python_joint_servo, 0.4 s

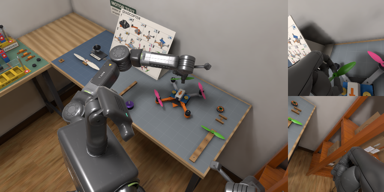R joints 116 89 -72 130 87 -90 43, 380 -361 166, 0 0 -100, 100 -5 0, 0, tips 21 44 80, 18 48 125, 6 43 74, -10 40 66, -22 39 60. L joints 114 27 -94 80 67 -104 102, 617 198 118, 0 -1 -100, -58 -82 1, 4, tips 18 -33 106, 19 -59 108, 6 -45 62, -10 -43 56, -22 -42 51. Torso joints 188. Base. Camera -11 -362 935, 37 54 -76, 82 -57 0
right.servo_j([2.031, 1.556, -1.265, 2.267, 1.519, -1.569, 0.751])
right.gripper.move(0.000)
right.move_thumb(0.021, 0.044, 0.080)
right.move_index(0.018, 0.048, 0.125)
right.move_middle(0.006, 0.043, 0.074)
right.move_ring(-0.010, 0.040, 0.066)
right.move_little(-0.022, 0.039, 0.060)
left.servo_j([1.985, 0.467, -1.647, 1.390, 1.163, -1.815, 1.772])
left.gripper.move(0.004)
left.move_thumb(0.018, -0.033, 0.106)
left.move_index(0.019, -0.059, 0.108)
left.move_middle(0.006, -0.045, 0.062)
left.move_ring(-0.010, -0.043, 0.056)
left.move_little(-0.022, -0.042, 0.051)
torso.move(0.188)
base.move(0.000, 0.000, 0.000)

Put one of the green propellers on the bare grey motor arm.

right.servo_j([2.032, 1.558, -1.264, 2.265, 1.520, -1.570, 0.749])
right.move_thumb(0.021, 0.045, 0.080)
right.move_index(0.018, 0.047, 0.124)
right.move_middle(0.006, 0.044, 0.074)
right.move_ring(-0.010, 0.040, 0.067)
right.move_little(-0.022, 0.038, 0.060)
left.servo_j([1.923, 0.541, -1.683, 1.248, 1.108, -1.766, 1.762])
left.gripper.move(0.000)
left.move_thumb(0.018, -0.037, 0.104)
left.move_index(0.020, -0.054, 0.105)
left.move_middle(0.007, -0.045, 0.062)
left.move_little(-0.021, -0.042, 0.051)
